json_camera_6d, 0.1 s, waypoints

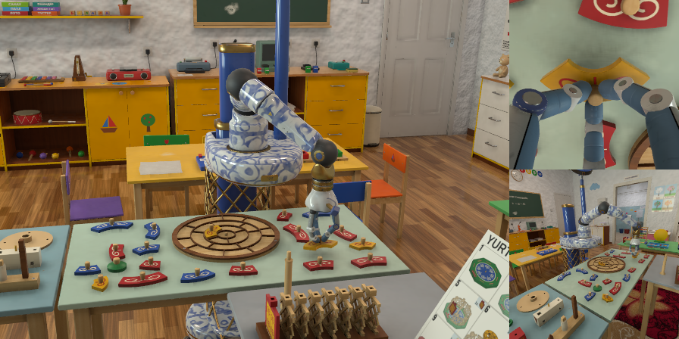R 187 194 1620, -1 95 31, -98 -8 21, 8, tips 0 -11 146, 12 7 146, -10 5 146. Base. Camera 1480, 1 -95 -31
{"arm": {"position": [0.187, 0.194, 1.620], "rotation": [-0.221, 0.297, -0.929, -0.975, -0.082, 0.206], "gripper": 0.008, "thumb": [0.000, -0.011, 0.146], "index": [0.012, 0.007, 0.146], "middle": [-0.010, 0.005, 0.146]}, "base": [0.000, 0.000, 0.000]}

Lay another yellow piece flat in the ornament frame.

{"arm": {"position": [0.173, 0.172, 1.619], "rotation": [0.021, 0.307, -0.952, -1.000, -0.008, -0.025], "gripper": 0.000, "thumb": [0.000, 0.001, 0.139], "index": [-0.005, -0.003, 0.136], "middle": [0.006, -0.003, 0.136]}, "base": [0.000, 0.000, 0.001]}
